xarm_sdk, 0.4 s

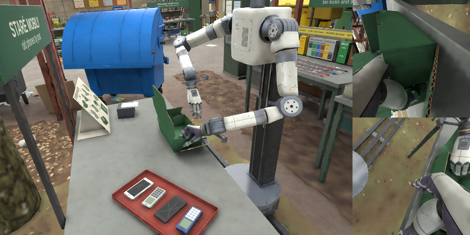R 367 -79 893, -3 -24 -97, 6 97 -24, 96, tips 15 -12 123, 21 106 124, 4 106 125, -12 107 122, -27 102 104. L 536 151 834, 76 -10 -64, 13 99 0, 0, tips 16 -36 125, 22 -49 125, 5 -48 125, -12 -48 121, -27 -49 110. Base. Camera 865 1117 1499, -26 -85 -45, -94 32 -6
right.set_servo_cartesian([366.7, -79.5, 893.2, -165.9, -0.7, 176.1])
right.set_gripper_position(850)
right.move_thumb(15.0, -11.9, 122.8)
right.move_index(20.7, 105.9, 124.1)
right.move_middle(3.7, 106.1, 125.0)
right.move_ring(-12.5, 106.9, 121.7)
right.move_little(-27.1, 101.6, 103.7)
left.set_servo_cartesian([535.6, 150.7, 834.1, 179.9, 50.4, 172.6])
left.set_gripper_position(0)
left.move_thumb(16.5, -36.3, 124.5)
left.move_index(22.3, -48.9, 125.2)
left.move_middle(4.9, -48.3, 124.9)
left.move_ring(-11.8, -47.6, 121.0)
left.move_little(-27.2, -49.3, 109.6)
base.move(0.0, 0.0, 0.0)

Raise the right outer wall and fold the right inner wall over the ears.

right.set_servo_cartesian([364.5, -112.4, 896.0, -167.9, -0.3, 191.3])
right.move_thumb(15.1, -11.8, 123.1)
right.move_index(20.6, 105.9, 124.2)
right.move_middle(3.8, 105.9, 125.3)
right.move_ring(-12.4, 106.7, 121.7)
right.move_little(-28.0, 104.7, 101.6)
left.set_servo_cartesian([535.0, 151.2, 827.0, 179.3, 52.3, 171.5])
left.move_thumb(18.4, -62.4, 114.0)
left.move_index(18.8, -32.8, 118.2)
left.move_middle(4.8, -42.8, 121.6)
left.move_ring(-11.7, -46.6, 120.6)
left.move_little(-27.1, -49.2, 109.7)
